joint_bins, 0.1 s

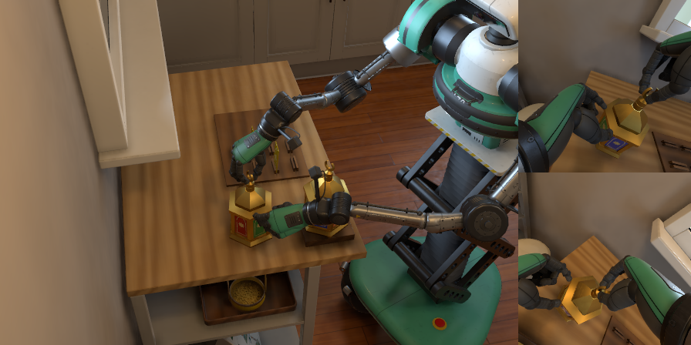R joints 42 19 -23 92 12 -87 31, 609 -195 207, 0 0 -100, 99 -17 0, 9, tips 11 33 124, 17 55 124, 6 59 124, -10 43 56, -22 42 51. L joints 42 7 -48 70 37 -29 61, 601 -129 140, 5 -82 -57, -100 -6 1, 27, tips 7 -15 124, 15 -72 126, 6 -44 74, -10 -40 66, -22 -39 60. Torso joints 277. Base. Camera 1137 772 1298, -36 -62 -70, -86 50 -1

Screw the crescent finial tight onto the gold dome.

131 128 129 129 129 124 127 81 128 129 128 130 130 128 129 127 128 128 128 127 128 127 129 127 136 131 139 132 122 128 106 129 129 128 128 126 128 128 128 128 128 128 128 128 128 128 128 128 128 128
